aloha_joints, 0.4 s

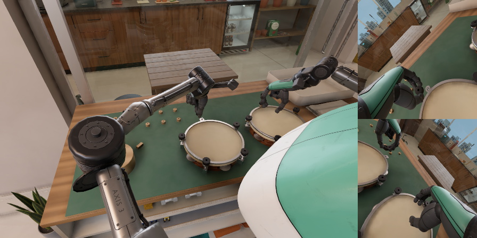R joints 116 66 -82 99 90 -68 8, 629 -269 121, -1 -1 -100, 90 43 -1, 36, tips 15 21 124, 24 73 126, 7 72 125, -10 40 66, -22 39 60. L joints 128 24 -100 84 79 -66 52, 680 11 108, -1 1 -100, -98 22 1, 17, tips 15 -31 124, 24 -62 125, 5 -63 125, -10 -43 55, -22 -42 51. Torso joints 113. Base. Camera 112 214 569, 75 -16 -64, -22 -98 -1
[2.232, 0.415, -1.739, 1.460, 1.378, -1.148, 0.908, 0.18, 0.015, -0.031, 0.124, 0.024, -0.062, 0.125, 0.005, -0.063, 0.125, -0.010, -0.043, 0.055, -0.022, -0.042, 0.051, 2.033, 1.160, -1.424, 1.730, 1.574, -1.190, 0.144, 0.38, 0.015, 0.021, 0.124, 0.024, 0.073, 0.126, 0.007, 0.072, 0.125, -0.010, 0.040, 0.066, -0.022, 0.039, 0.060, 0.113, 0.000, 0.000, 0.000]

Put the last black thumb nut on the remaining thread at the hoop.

[2.247, 0.383, -1.775, 1.444, 1.376, -1.125, 0.945, 0.02, 0.016, -0.044, 0.120, 0.023, -0.055, 0.123, 0.006, -0.058, 0.123, -0.010, -0.044, 0.055, -0.021, -0.042, 0.051, 2.035, 1.161, -1.422, 1.729, 1.576, -1.192, 0.143, 0.38, 0.015, 0.021, 0.125, 0.024, 0.073, 0.126, 0.007, 0.072, 0.125, -0.010, 0.040, 0.065, -0.022, 0.039, 0.060, 0.113, 0.000, 0.000, 0.000]
